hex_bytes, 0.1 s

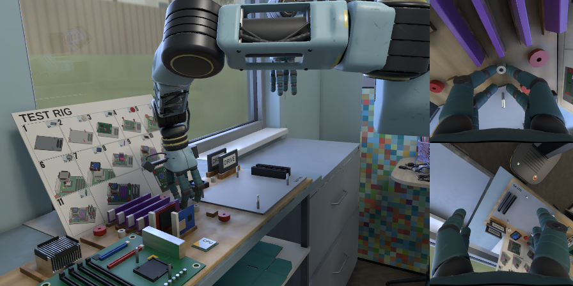R 192 76 1013, 0 100 0, -2 0 -100, 112, tips 19 -66 131, 19 66 131, -19 66 131, -19 -66 131. L -83 314 807, 12 99 7, -52 0 85, 12, tips 19 14 131, 19 -14 131, -19 -14 131, -19 16 131. Base. Camera 342, -1 22 98, 100 5 0

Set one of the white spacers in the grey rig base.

800800800800800800000800800800800800800800800800800800800800800800800800800FFF8007E47F58008137E980081A7F38007DF7F4800800800
